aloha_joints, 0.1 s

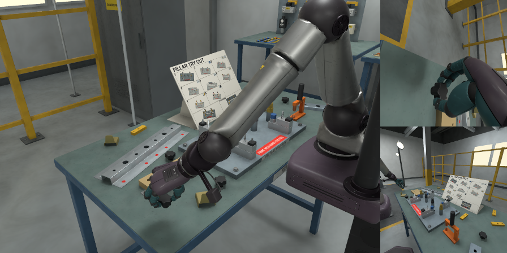R joints -83 35 -15 103 -69 22 64, 321 474 58, 40 -23 -89, 48 88 -1, 29, tips 15 23 124, 24 66 125, 6 68 125, -10 43 56, -22 42 51. Torso joints 685. Base. Camera -188 854 591, 65 -62 -45, -70 -71 -4
[-1.454, 0.616, -0.258, 1.799, -1.204, 0.388, 1.124, 0.30, 0.015, 0.023, 0.124, 0.024, 0.066, 0.125, 0.006, 0.068, 0.125, -0.010, 0.043, 0.056, -0.022, 0.042, 0.051, 0.685, 0.000, 0.000, 0.000]

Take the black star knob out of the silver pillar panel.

[-1.549, 0.706, -0.323, 1.818, -1.352, 0.393, 1.362, 0.14, 0.017, 0.041, 0.119, 0.022, 0.059, 0.123, 0.006, 0.059, 0.122, -0.010, 0.043, 0.056, -0.021, 0.041, 0.052, 0.685, 0.000, 0.000, 0.000]
